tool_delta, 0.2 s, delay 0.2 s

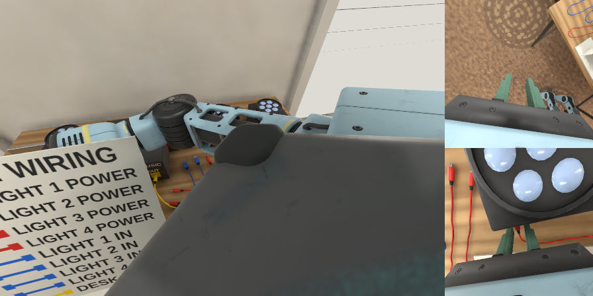R -380 502 208, -6 99 16, 94 0 33, 22. L -464 232 -461, -29 94 18, 54 0 84, 30. Base. Head -58 48. Camera 564, 0 74 67, 100 0 0

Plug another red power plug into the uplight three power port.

R489576467497495515500 L500500500 B500500500
